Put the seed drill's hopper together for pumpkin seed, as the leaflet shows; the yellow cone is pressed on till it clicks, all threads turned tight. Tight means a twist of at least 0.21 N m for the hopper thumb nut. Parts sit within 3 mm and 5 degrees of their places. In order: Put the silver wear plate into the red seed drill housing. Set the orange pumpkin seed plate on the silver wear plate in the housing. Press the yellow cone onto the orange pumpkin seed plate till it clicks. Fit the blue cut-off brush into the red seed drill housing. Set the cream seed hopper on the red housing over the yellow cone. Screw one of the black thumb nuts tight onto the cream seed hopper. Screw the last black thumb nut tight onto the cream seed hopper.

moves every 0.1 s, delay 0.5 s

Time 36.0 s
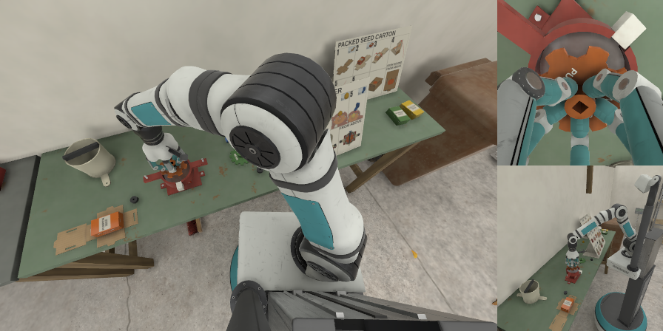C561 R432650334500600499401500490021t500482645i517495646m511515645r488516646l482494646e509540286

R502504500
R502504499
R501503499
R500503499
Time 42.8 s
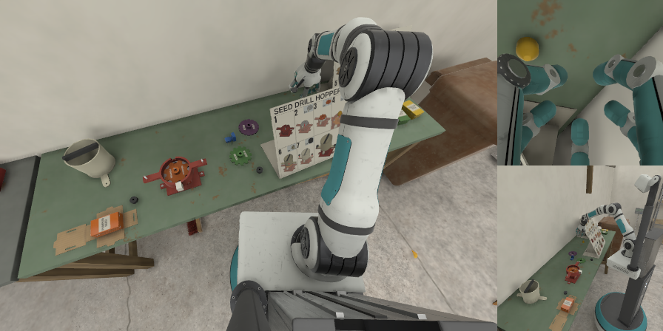C561 R565650431503596529510471595048t500468646i531490647m519526647r481526647l469490647e553550320

hold
R500499499
hold
R500500499i498501500m499499500r501498500l502500500
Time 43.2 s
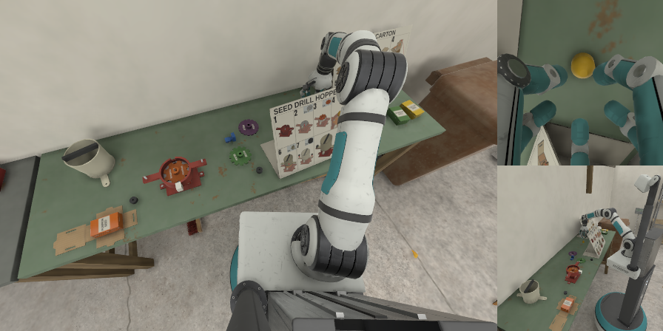C561 R577661426500600501524499597048t500468646i531490647m519526647r481526647l469490647e560563331

R499509501t500501500i497501499m498498499r502497499l503501499
R498521502t500508497i487505495m492489495r508489495l513504495
R498527503t500501501i499501500m499499500r501500500l501500500
R499528502t500505498i492503497m496494497r505494497l507503497
R500525500t500497501i505498502m503504502r497505502l495498502
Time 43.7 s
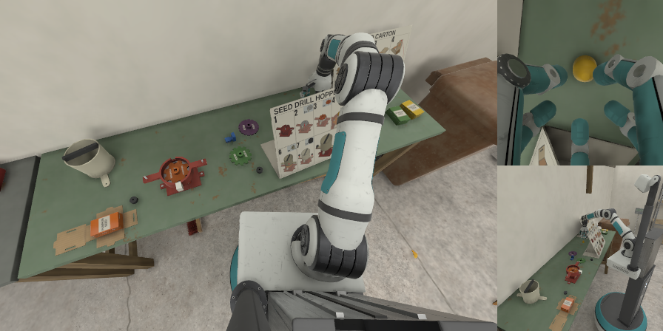C561 R577662426500600500524500597048t500468646i531490647m519526647r481526647l469490647e560564332

R500521499t500498501
R500513499m503504502l495498502
Rt500499501r498502501
hold
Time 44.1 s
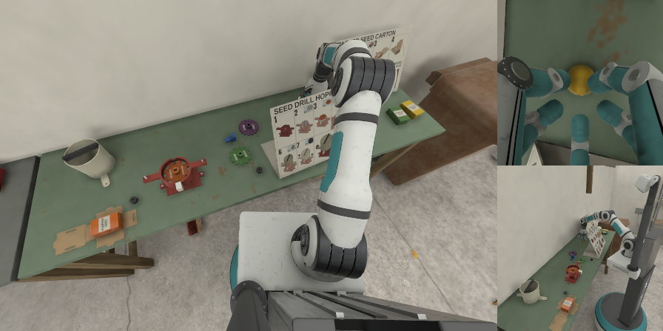C561 R576671428500600500524500597036t500472646i524492645m515521645r485520645l476492645e560568334

hold
R501499499t500503500i498501500m499499500r501498500l502501500
Rt500505500i496501500m498497500r503496500l504502500
Rt500505500
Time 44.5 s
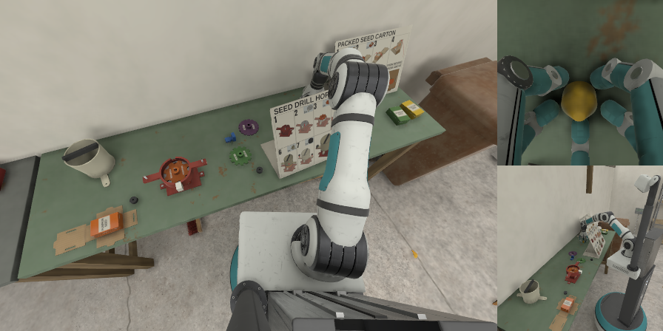C561 R576679428500600500524500597042t500470646i528491646m517523646r483524646l473491646e560572337

Rt500505500i496501500m498497500r503496500l504502500
Rt500505500i496502500m498497500r503496500l504501500
Rt500505500i496502500m498497500r503496500l504501500
Rt500505500i496502500m498497500r503496500l504501500
Rt500500499i495501500m497496500r500500499l505501500
Ri500499500m500501500r500500499l502501500
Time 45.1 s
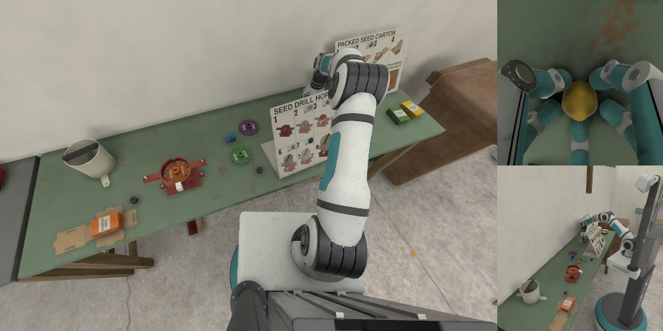C561 R576679428500600500524500597036t500474647i525492646m516522646r485521647l475492646e560572337

Rt500513493i484505491m490486491r511485490l516505491
Rt500528484i467511475m480472476r522470475l533511475
Rt500537472i455515456m473462457r529461456l544514456
R500493499m473463458
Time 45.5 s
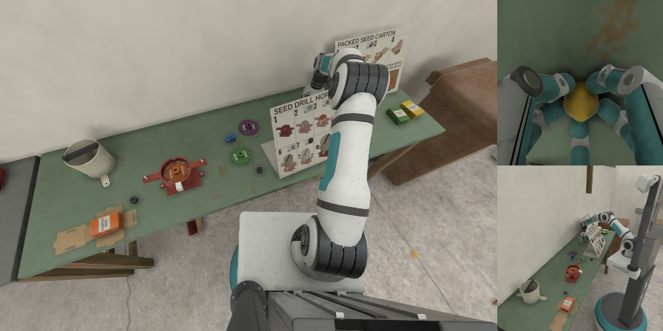C561 R576679428500600500524500597029t500479647i522493647m514519647r487518647l479493647e560572337

R500479499t500534473i457514458m472464459l544512457
R497464499502499499500i458514459l544511459
R488454498506498499500t500534474l544510459
R476454498512496498500
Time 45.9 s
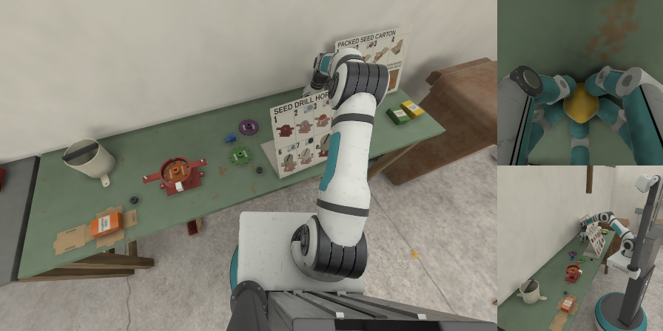C561 R576679428500600500524500597025t500481646i519494646m513517645r488517646l481495646e560572337

R461461498520493498500
R449469496523492498500
R445474492522491499500
R445479487518491500500
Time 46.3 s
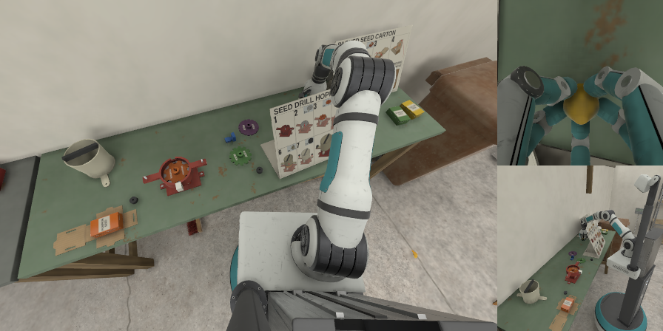C561 R575669428501600502523497597024t500482645i518494645m513517645r488517646l481496645e559568334

R446484481513491500500
R447488476509490501500
R448492472505490501500
R449494470501490501500i458514459m471465460r528461457l544510458
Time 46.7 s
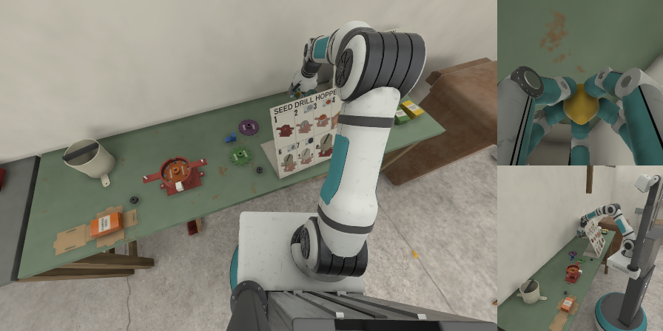C561 R557653428502595531513469594024t500482645i518494645m513517645r488517646l481495645e551549319

R449496469500489501500
R450496467500489501500
R451496465500489501500
R452496464501489501500
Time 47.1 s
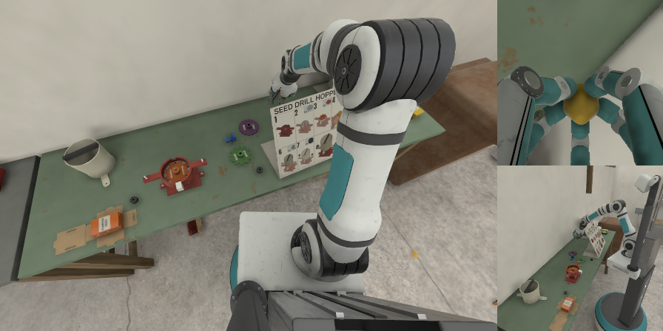C561 R533647420496588548500452588024t500482645i518494645m513517645r488517646l481495645e544539305

R454496462502489501500
R456496460503488502500
R457496457503488503500
R459496456504488503500
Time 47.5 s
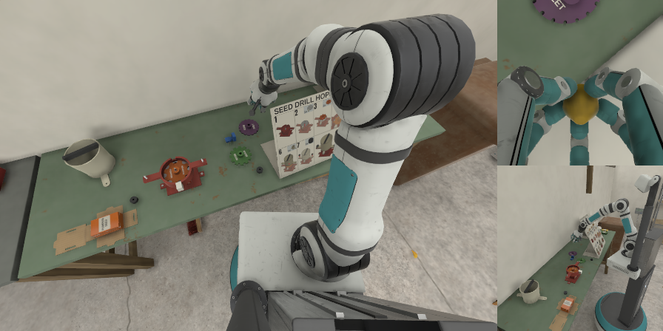C561 R510645406488587548486451586024t500482645i518495645m512517645r487517646l481495645e539534295

R460496455504488503500
R460497454504488503500
R460497454502487502500
R460496455499487501500
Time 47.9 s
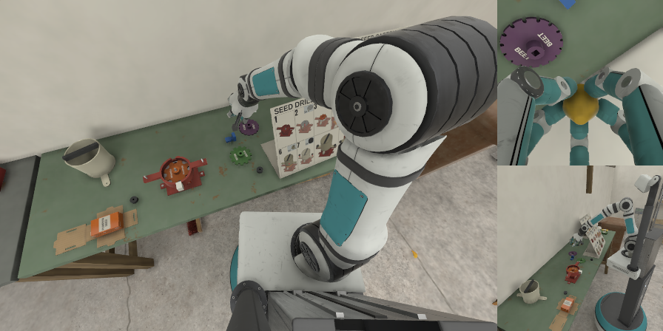C561 R489644390479585548473448581024t500482645i518495645m512517645r487517646l481495645e537531286

R459496456495487497500
R457497457491486492500
R455497458486486486500t500533475r530462456l544511457
R454497460482487481500
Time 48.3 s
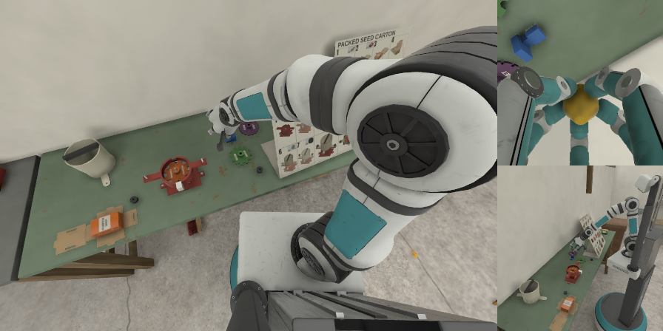C561 R471643371467581549461442571024t500482645i518495645m512517645r487517646l481495645e537529276

R455498463480488477500
R460502467481489477500
R472512477486492482500
R484518486492496489500
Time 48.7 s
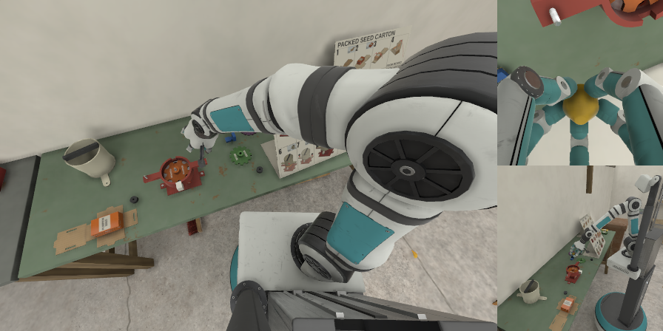C561 R452642352466588534443452567024t500482645i518495645m512517645r487517646l481495645e536528273

R494512494497498495500
R500503498499499499500
R501498499
Rt499533475i458514460m471465460
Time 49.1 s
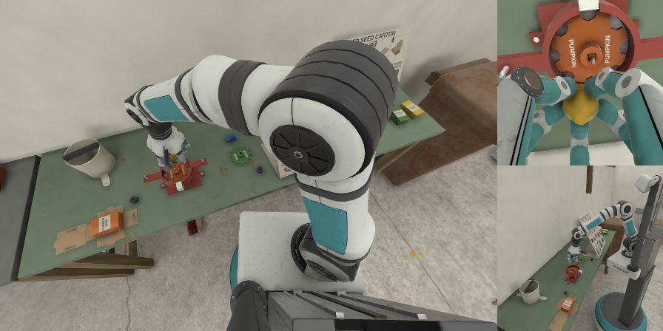C561 R435643336493600505423492563024t500481645i518495645m512517645r487517646l481495645e518534281

hold
hold
R501502500
R501506499t499533475i458513460r530463457
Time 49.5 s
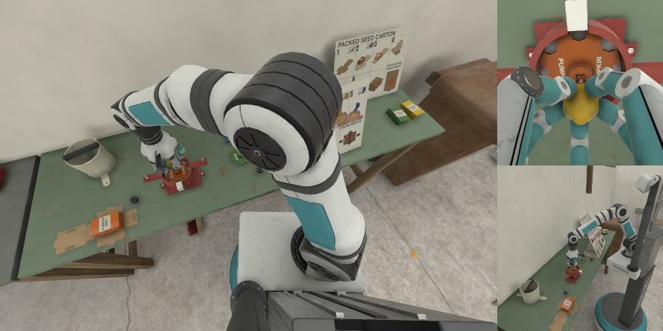C561 R432647333501600500421500561024t500481645i518495645m512517645r487517646l481495645e510539285

R501510499500500499500
R501511499
R501509500
R502507500
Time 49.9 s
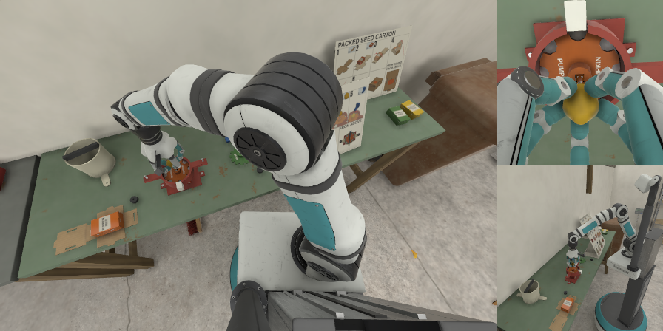C561 R432647333500600500421500561024t500482645i518495645m512517645r487517646l481495645e510539285

R502507499
R501508499
R500509499
R500509500
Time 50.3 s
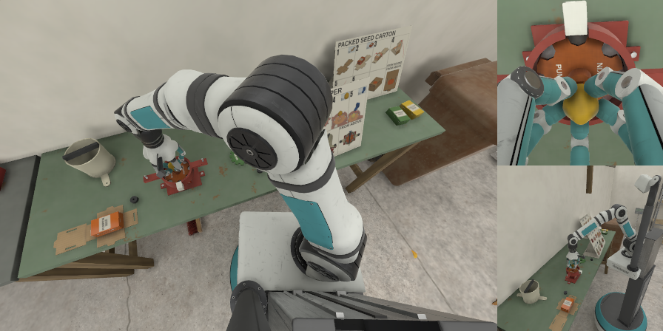C561 R432652333501600500421501561024t500482645i518495645m512517645r487517646l481495645e508540286

R501507500
R501509500
R501512500t500534473i458513459m474464460r528462457l543513458
R501514500
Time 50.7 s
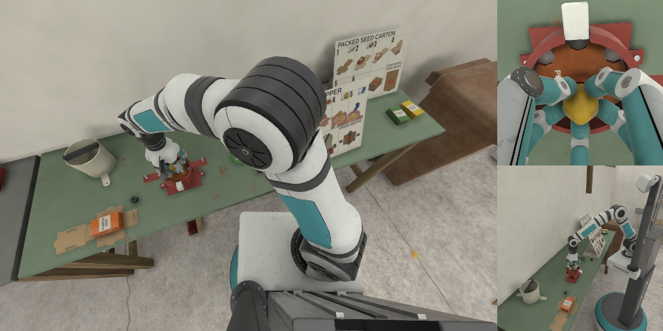C561 R432655333501600500421501561024t500481645i518495645m512517645r487517646l481495645e507541287

R501515500
hold
R500510500
R501505500
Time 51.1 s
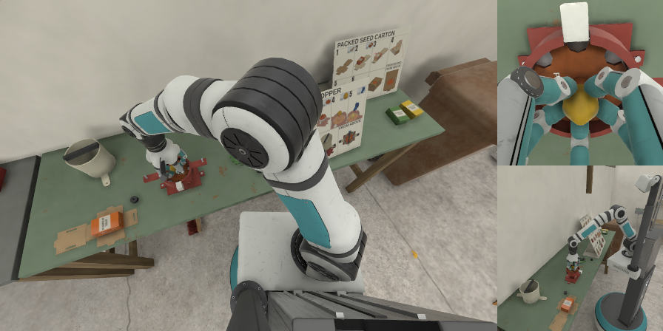C561 R431656334501600501421500561024t500481645i518494645m512517645r487517646l481495645e505542288

R501501500
R501498500
hold
R501498500
hold
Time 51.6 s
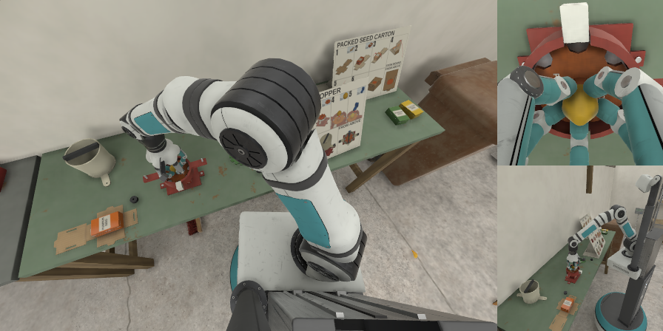C561 R431657334501600501421500561024t500481645i518494644m512516644r487516645l481495645e505542288

hold
R500497500t500524484i469510476m480474477r521472475l532509476
Rt500506497i491503496m495493496r506492496l509503496
Rt500499500i499500500m500500501r500500501l500500501
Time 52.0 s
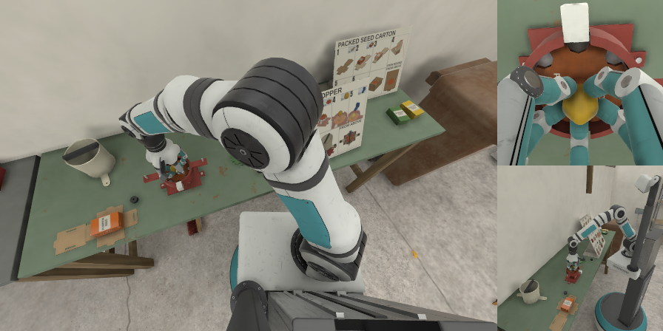C561 R432656333502600500421501561024t500481645i518494645m513516644r487516645l481495645e506541287

Ri500500499m500501500r500501500l500501500
Rt500500499i500500499m500500499r500500499l500501499
Rm500500499r500500499l500501499
Rt500498499i502500499m502502499r498502499l498500499
Rt500492500i507498500m505507500r496507500l492498499
Rt500490500i510498500m505508501r495508500l490496499
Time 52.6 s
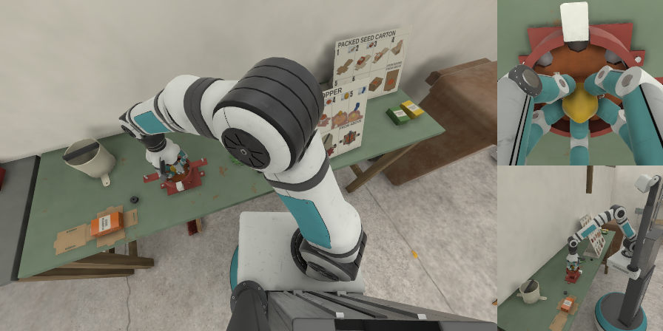C561 R432656333501600500421501561028t500479646i520493646m514518646r486518647l479494647e506541287

Rt500492501i508498501r497506501l493497501
Rt500497501i504499501m501502501l497498501
hold
hold
hold
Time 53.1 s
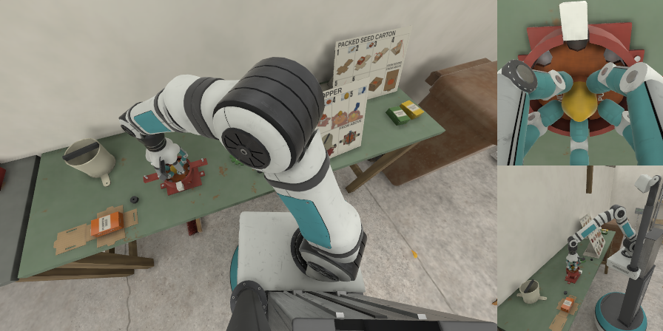C561 R432656333501600500421501561038t500473646i524492645m517522645r484521646l475493646e506541287

R501498499
hold
R501493500
R502480500500501501500
R505470503502504504500
R513475509507512512500
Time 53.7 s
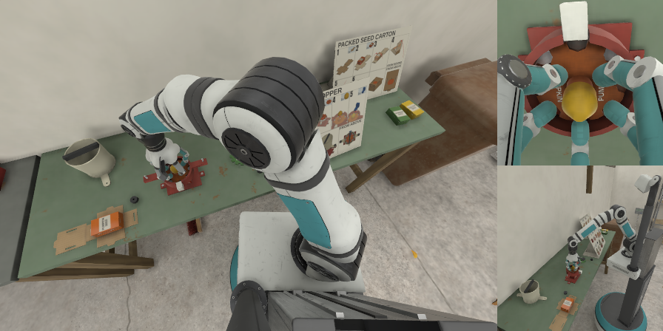C561 R432656333501600500421501561047t500468647i530490646m519525646r481526647l470491646e506541287

R521485515511520520500
R524491518512524524500
R524495520511524525500
R525498522509525524500
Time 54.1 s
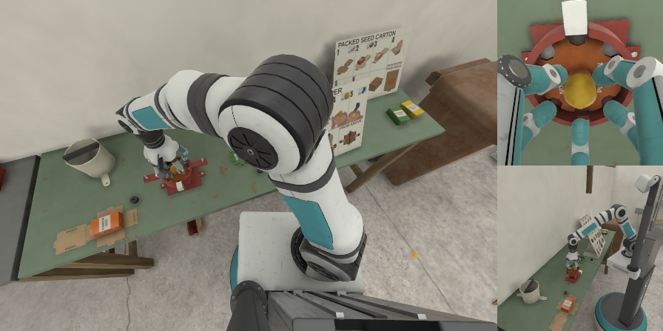C561 R432650333500600500421500562047t500468647i530490646m519525646r481526647l470491646e508540286

R527499524506528523500
R529500527502530521500
R531500530498531518500
R533501532493531515500
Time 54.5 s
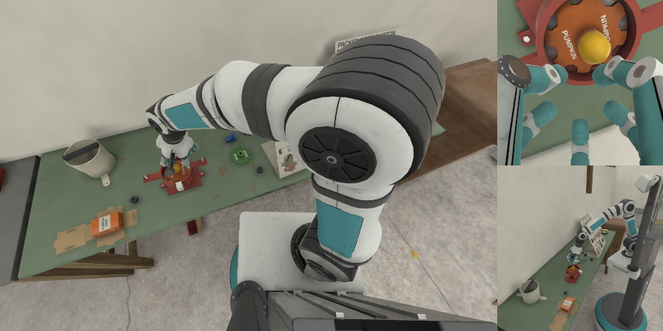C561 R439644341474594520448469579047t500468647i530490646m519525646r481526647l470491646e524532278

R533502532488532512500
R533503533484532508500
R531503533482531504500
R529504531481530501500
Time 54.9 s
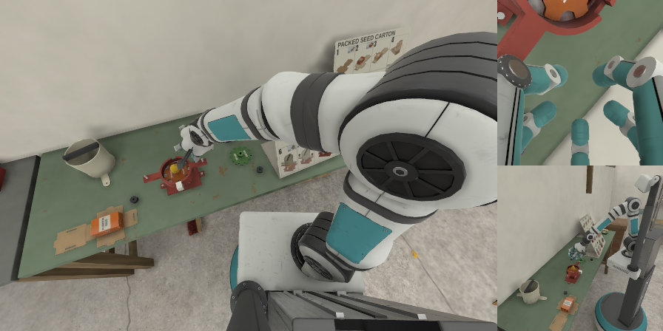C561 R451644353458581541498454589047t500468647i530490646m519525646r481526647l470490646e534529273

R528505529479529498500
R525505527477528494500
R523507525476527492500
R522513524476526491500
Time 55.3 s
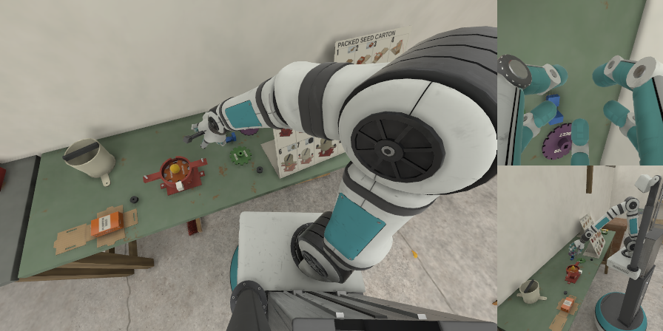C561 R465645367466583544547475585047t500468647i530490646m519525646r481526647l470490646e535529276

R519519521479522491500
R512526513487514494500
R506527504495507497500
R503515499499502499500
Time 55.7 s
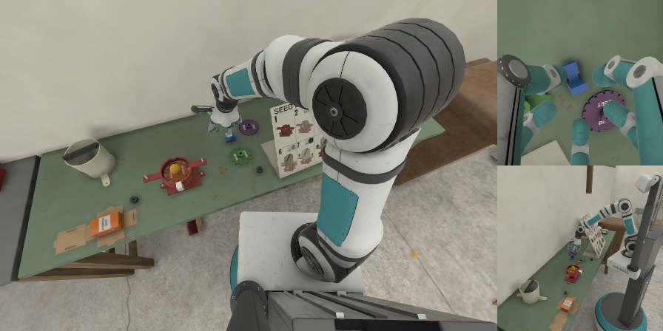C561 R476648379486596524579496561047t500468647i530490646m519525646r481526647l470490646e531532287

hold
R501499499
hold
hold
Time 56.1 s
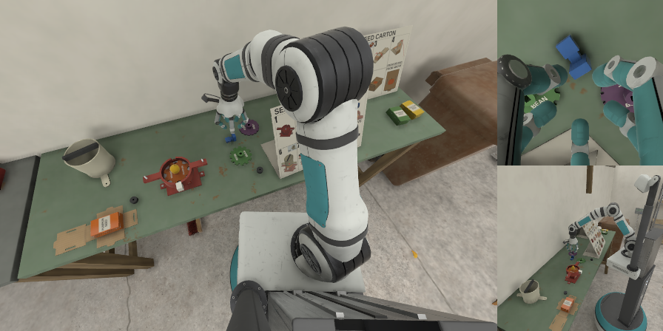C561 R484658385499600500593500537047t500468647i530490646m519525646r481526647l470490646e524542305

R500510499500500500500
R500520499500501500500
R500524500
R501522500
R501520499
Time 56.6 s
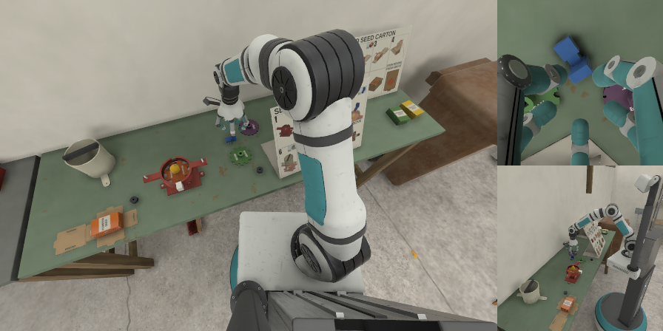C561 R484660386500600500593500537047t500468647i530490646m519525646r481526647l470490646e523544308

R501517498
R501510498
hold
hold
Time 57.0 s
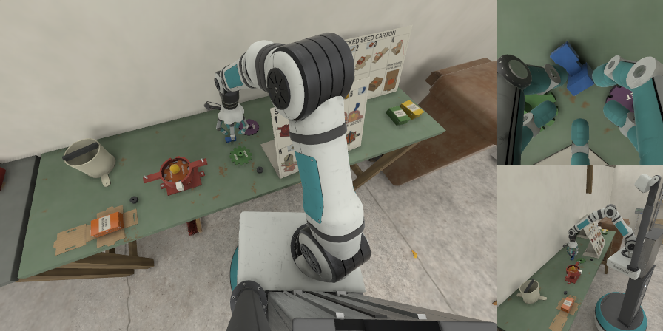C561 R484668386500600500593500536047t500468647i530490646m519525646r481526647l470490646e522547311

hold
Rt500504500i497501500m498498500r502497500l503501500
Rt500505500i496501500m497497500r503496500l504501500
Rt500505500i496501500r503496500l504501500
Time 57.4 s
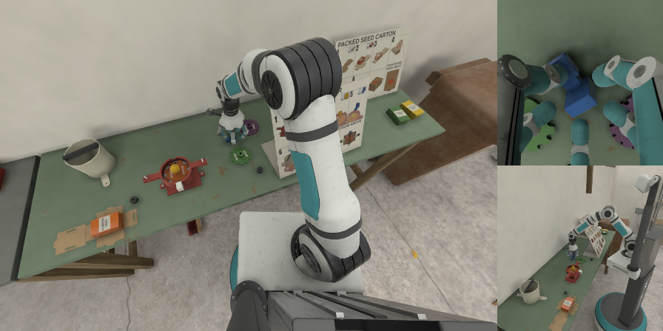C561 R484675386500600500593500536047t500468647i530490646m519525646r481526647l470490646e520550314

Rt500505500i496501500m498496500r503496500l504501500
Rt500505500i496501500m498496500r503496500l504501500
Rt500505500i496501500m498496500r503496500l504501500
Rt500505500i496502500m497497500r503495500l505501500
Rt500505500i496502500m497497500r503495500l505501500
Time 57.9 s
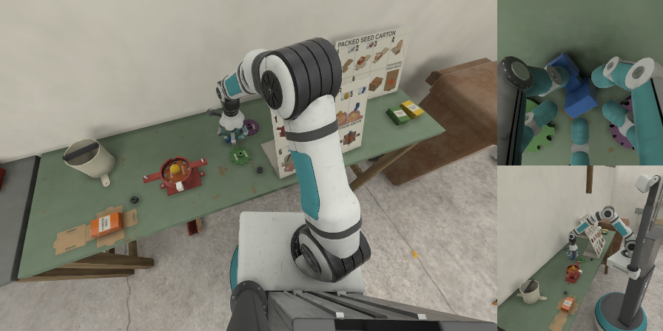C561 R484675386500600500593500536042t500471647i528491646m517524646r483524647l472491646e520550314

Rt500505500i496502500m497497500r503495500l505502500
Rt500505500i495501500m497496500r504495500l505502500
Rt500505500i500499500m497496500r504495500l500500499
Rt500505500m497496500r501499499l500500499
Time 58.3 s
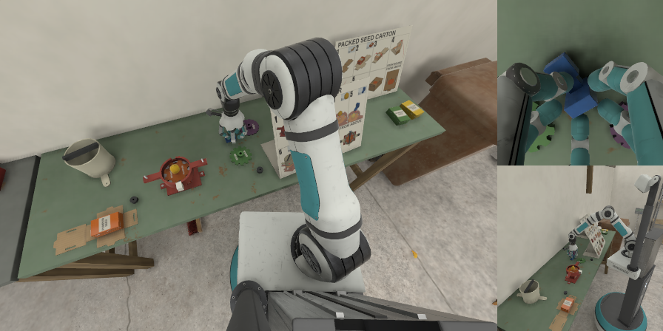C561 R484675386500600500593500536032t500477647i524492646m515520646r486520647l476492646e520550314

Rt500505500m497496500
Rt500501500m497495500
Rt500508495i488504494m494491494r508488493l511504495
Rt500515490i477508487m488482486r515479486l522507488
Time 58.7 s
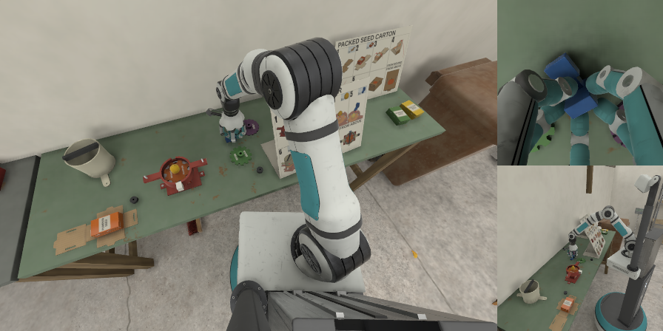C561 R484675386500600500593500536021t500483647i521494647m512516647r489515647l480493647e520550314

Rt500521485i470510480m484476478r518474479l529509480
Ri472509481m485478480r516476480l527509481
R501490500m486478481r515477481l527508482
R501476500501499501500
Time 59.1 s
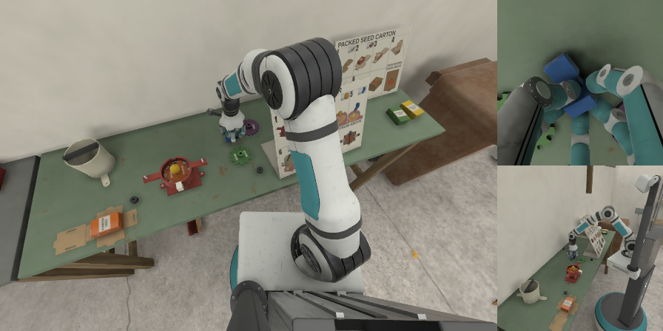C561 R484675386500600500593500536015t500487648i522493647m509514648r490514647l479493647e520550314

R506466504508496504500
R513464510519492508500
R518465514527488509500
R520467517531486508500i472508482m487478482r514476482l527507482
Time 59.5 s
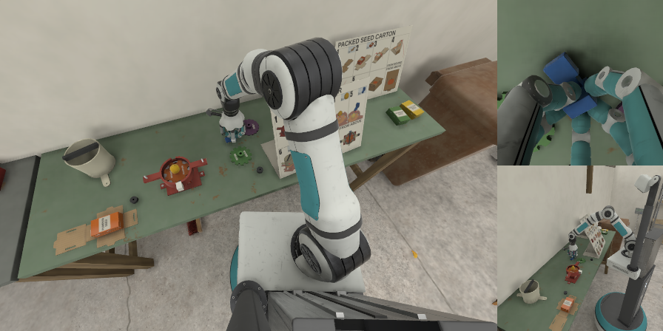C561 R484675386500600500593500536010t500488646i519494646m507512645r493511646l481494646e520550314

R524466520530484503500
R529462523525482496500
R533459524517481489500
R537459523509481484500
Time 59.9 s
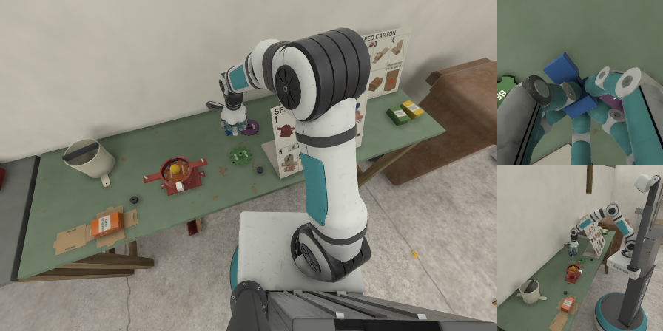C561 R486663389494599514591500542010t500488646i519494646m507512645r493511646l481495646e526542305

R541460517507480481500i472507482m488478482r513476482l527507482
R545462508509479480500
R542467499510481482500
R535475494510485486500
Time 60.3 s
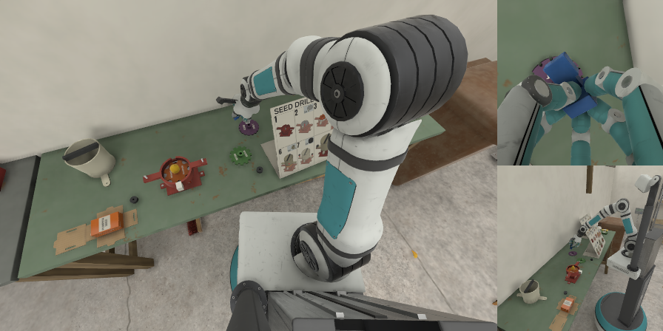C561 R496648399481585550578482560010t500488646i519494646m507512645r493511646l482494646e536533291

R524485494508491490500
R511494496
Rt500521486r512476482
R501499500500500500500
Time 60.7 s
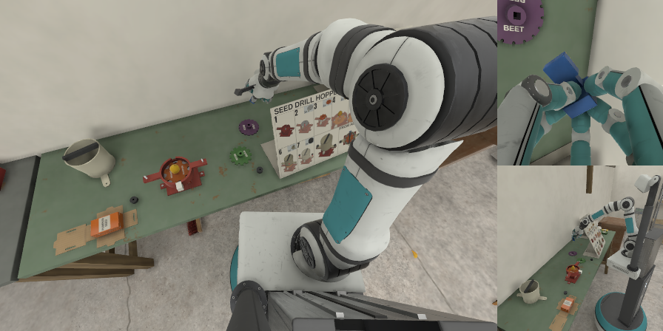C561 R513631406487581557549456575010t500488646i519494646m507511645r493511646l482494646e542530284

hold
hold
hold
Rm489478483r511476483 B500501500
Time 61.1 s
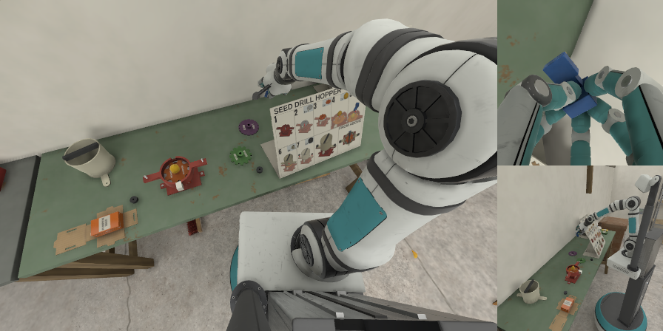C561 R523623405490577563530442575010t500488646i519494646m507511645r493511646l482494646e544528276

B498504500
Rl528506481 B496509500
B495514500
B493519500
B491523500
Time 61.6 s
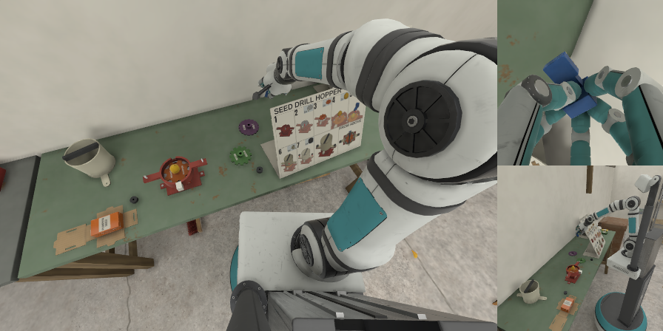C561 R523623405490577563530442576010t500488646i519494646m507511645r493511646l482494646e544528276

B489527500
B488530500
B486534500
Rm490478483r510477484l528507481 B485538501
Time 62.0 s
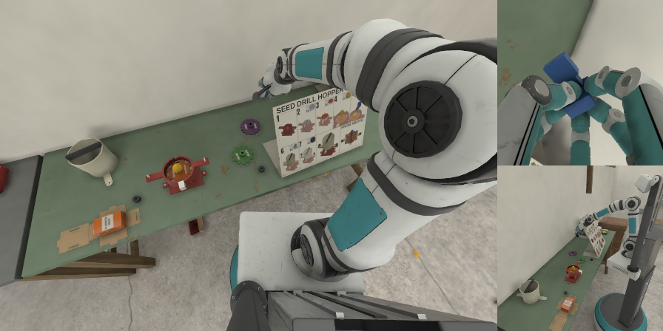C561 R523623405490577563530442576010t500488646i519494646m507511645r493511646l482494646e544528276

B484542501
B483545500
R500499499 B482547500
B481549500
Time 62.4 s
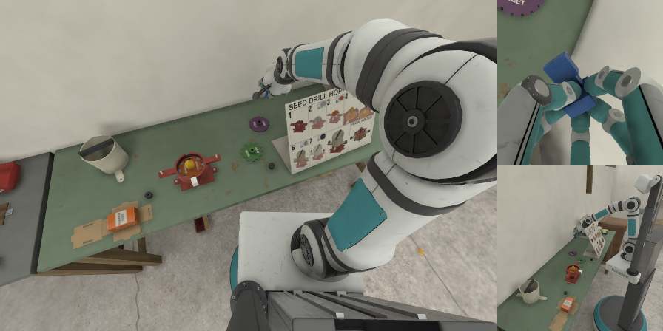C561 R523623405490577563530442576010t500488646i519494646m507511645r493511646l482494646e544528276

B480551500
B479553500
B479554501
B479554501
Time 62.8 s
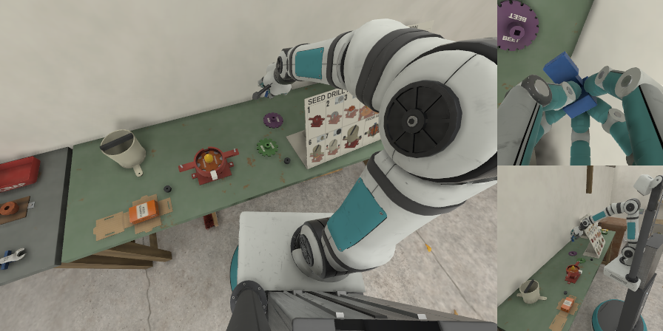C561 R523624405490577563530442576010t500488646i519494646m507511645r493511646l482494646e544528276

Rt500522485i471506481m491478483r509477484l529507480 B478554500
B478555500
B479555500
B479553500
